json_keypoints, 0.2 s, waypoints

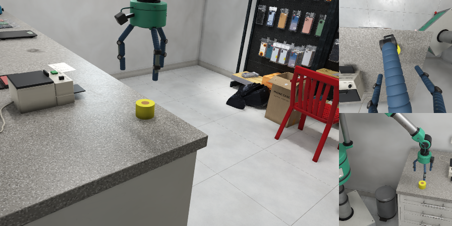R 569 592 146, 0 0 -100, 0 -100 0, 128. Camera -241 453 422, 89 7 -45, 11 -99 7
{"arm": {"points": [569.3, 592.0, 265.6, 569.2, 665.8, 145.4, 569.3, 517.9, 145.7]}}

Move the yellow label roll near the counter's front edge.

{"done": true}
